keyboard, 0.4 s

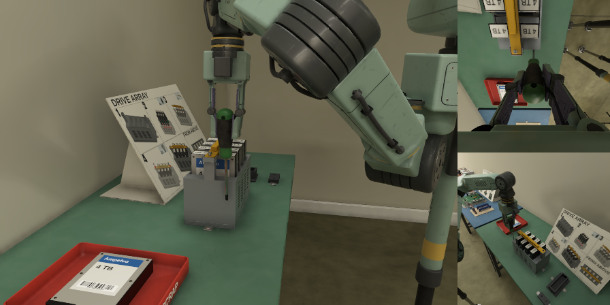R -5 153 732, -2 100 -9, 98 0 -20, 31. Base. Camera 385, 0 27 96, 100 -1 0

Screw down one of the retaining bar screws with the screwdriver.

> d3 r2 w15 i4 l1 x30
